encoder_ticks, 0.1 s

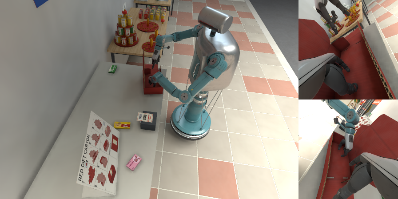R joints 49 42 -46 113 64 -76 -6, 454 -142 904, -5 -6 -100, 52 85 -7, 70, tips 15 -11 123, 15 104 124, 7 43 74. L joints 44 22 -52 90 51 -61 -16, 487 38 797, 1 0 -100, -47 89 -1, 26, tips 16 -18 124, 16 -75 125, 7 -45 64. Torso joints 300. Base. Camera 555 1197 1912, -3 -66 -75, -100 0 4
2600,2521,1529,3335,2771,1186,1983,70,15,-11,123,15,104,124,7,43,74,2543,2297,1455,3078,2623,1350,1862,26,16,-18,124,16,-75,125,7,-45,64,300,0,0,2048

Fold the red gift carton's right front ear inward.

2587,2531,1531,3352,2756,1189,2005,65,15,-8,125,15,101,125,7,43,74,2531,2297,1451,3059,2623,1369,1846,38,16,-11,124,16,-83,125,7,-44,68,299,0,0,2048
